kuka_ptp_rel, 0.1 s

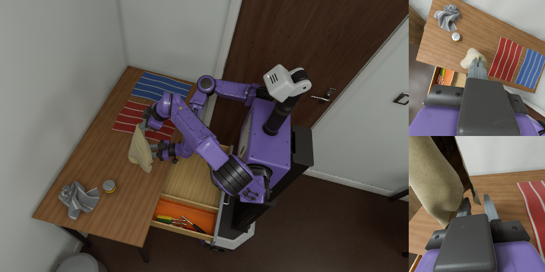R joints 89 8 60 98 -23 89 -89, 575 72 280, 95 19 -26, 20 -98 0, 33. L joints 156 22 45 100 -41 -68 84, 554 106 548, 53 0 -85, 14 -99 9, 2. Torso joints 828. Base. Camera 302 655 1365, 0 -58 -82, -97 -20 14

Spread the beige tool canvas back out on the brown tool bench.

R: GRIP(26.6)
L: GRIP(3.0)
